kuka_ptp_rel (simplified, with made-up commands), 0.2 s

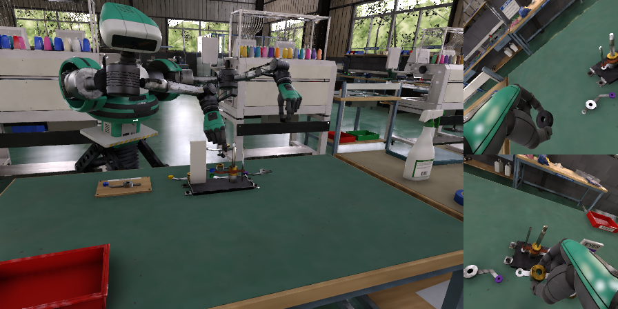R joints 109 9 -101 95 62 -98 144, 535 41 113, 23 19 -95, 61 -80 -1, 14, tips 15 26 124, 15 66 125, 7 45 63, -10 42 56, -22 42 51. L joints 101 47 -75 68 94 -69 -16, 666 259 205, 0 0 -100, -81 59 0, 15, tips 16 -26 124, 16 -67 125, 7 -45 63, -10 -43 56, -22 -42 51. Torso joints 199. Base. Camera 1130 -818 428, -52 79 -31, 83 56 3

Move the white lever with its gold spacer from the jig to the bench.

R: PTP_REL {A1 -3.11, A2 -1.04, A3 -3.57, A4 -0.94, A5 -2.92, A6 2.88, A7 2.63}
R: GRIP(0.0)
L: PTP_REL {A1 0.20, A2 0.11, A3 0.08, A4 0.11, A5 0.03, A6 -0.15, A7 0.05}
L: GRIP(0.0)
SET_torso({t1 -1.3})
